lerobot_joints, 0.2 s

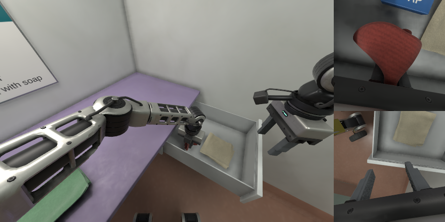R joints 102 81 -92 133 -82 96 -27, 304 -297 962, 0 -1 -100, 99 -17 0, 60. L joints 75 -13 -110 56 -93 68 40, 428 -110 729, 0 0 -100, -52 -85 0, 16. Torso joints 371. Base. Head 0 43. Camera 123 0 1249, 73 0 -68, 0 -100 0
{"right_j1.pos": 102.4, "right_j2.pos": 80.7, "right_j3.pos": -92.2, "right_j4.pos": 133.4, "right_j5.pos": -81.9, "right_j6.pos": 96.1, "right_j7.pos": -27.0, "right_grip.pos": 55, "left_j1.pos": 75.4, "left_j2.pos": -13.0, "left_j3.pos": -110.3, "left_j4.pos": 55.5, "left_j5.pos": -92.5, "left_j6.pos": 68.1, "left_j7.pos": 40.3, "left_grip.pos": 14, "t1.pos": 370.7, "forward.pos": 0.0, "left.pos": 0.0, "turn_left.pos": 0.0, "pan.pos": 0.0, "tilt.pos": 43.0}

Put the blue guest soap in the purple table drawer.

{"right_j1.pos": 102.3, "right_j2.pos": 80.7, "right_j3.pos": -92.2, "right_j4.pos": 133.4, "right_j5.pos": -81.9, "right_j6.pos": 96.0, "right_j7.pos": -27.0, "right_grip.pos": 55, "left_j1.pos": 71.5, "left_j2.pos": -15.8, "left_j3.pos": -111.8, "left_j4.pos": 49.9, "left_j5.pos": -93.7, "left_j6.pos": 66.0, "left_j7.pos": 38.2, "left_grip.pos": 7, "t1.pos": 370.8, "forward.pos": 0.0, "left.pos": 0.0, "turn_left.pos": 0.0, "pan.pos": -0.1, "tilt.pos": 43.0}
